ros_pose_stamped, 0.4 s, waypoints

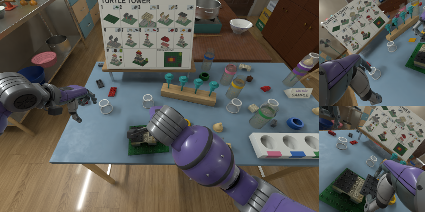R 421 15 844, -1 4 -100, 100 8 0, 36, tips 15 13 110, 15 82 111, 6 45 63, -10 43 56. L 472 269 888, 0 0 -100, -94 34 0, 50, tips 15 -2 124, 15 -91 125, 6 -44 74, -10 -40 66. Base. Head 0 52. Camera 159 0 1313, 61 0 -79, 0 -100 0
right_pose: {position: {x: 0.4206, y: 0.0147, z: 0.8442}, orientation: {x: -0.678, y: -0.735, z: -0.012, w: 0.016}}
right_gripper: {position: 0.0358}
right_thumb: {thumb_x: 0.0155, thumb_y: 0.0127, thumb_z: 0.1104}
right_index: {index_x: 0.0149, index_y: 0.0822, index_z: 0.1107}
right_middle: {middle_x: 0.0065, middle_y: 0.0449, middle_z: 0.0625}
right_ring: {ring_x: -0.0100, ring_y: 0.0432, ring_z: 0.0555}
left_pose: {position: {x: 0.4721, y: 0.2691, z: 0.8875}, orientation: {x: -0.576, y: 0.817, z: -0.002, w: 0.001}}
left_gripper: {position: 0.0503}
left_thumb: {thumb_x: 0.0150, thumb_y: -0.0021, thumb_z: 0.1240}
left_index: {index_x: 0.0151, index_y: -0.0910, index_z: 0.1255}
left_middle: {middle_x: 0.0062, middle_y: -0.0437, middle_z: 0.0740}
left_ring: {ring_x: -0.0100, ring_y: -0.0404, ring_z: 0.0657}
base: {forward: 0.0000, left: 0.0000, turn_left: 0.000}
head: {pan: 0.001, tilt: 0.908}

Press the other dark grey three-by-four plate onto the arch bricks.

right_pose: {position: {x: 0.4169, y: 0.0349, z: 0.8356}, orientation: {x: -0.669, y: -0.743, z: -0.015, w: 0.018}}
right_gripper: {position: 0.0208}
right_thumb: {thumb_x: 0.0153, thumb_y: 0.0298, thumb_z: 0.1062}
right_index: {index_x: 0.0174, index_y: 0.0633, index_z: 0.1050}
right_ring: {ring_x: -0.0100, ring_y: 0.0432, ring_z: 0.0554}
left_gripper: {position: 0.0501}
left_thumb: {thumb_x: 0.0150, thumb_y: -0.0019, thumb_z: 0.1240}
left_index: {index_x: 0.0151, index_y: -0.0918, index_z: 0.1254}
left_middle: {middle_x: 0.0062, middle_y: -0.0437, middle_z: 0.0741}
left_ring: {ring_x: -0.0100, ring_y: -0.0408, ring_z: 0.0656}
base: {forward: 0.0000, left: -0.0002, turn_left: 0.000}
head: {pan: -0.001, tilt: 0.906}
